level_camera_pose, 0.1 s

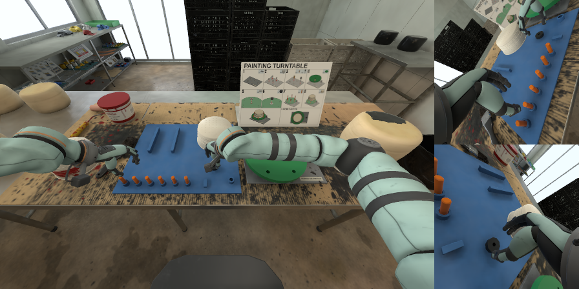R -12 442 321, 0 100 0, -47 0 88, 48, tips 13 9 105, 20 70 106, 5 70 105. L -282 389 256, 0 100 0, -48 0 -88, 40, tips 13 -13 105, 20 -66 105, 5 -66 105. Base. Head 0 40. Camera 1362, 0 74 67, 100 0 0
R497611330500600500453500588048t500500500i500500500m500500500 L429597314500600500452500412040t500500500i500500500m500500500 B500500500 E500500

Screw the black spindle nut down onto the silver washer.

R497612330500600500453500588047 L430597314500600500452500412040t499500500i500500499
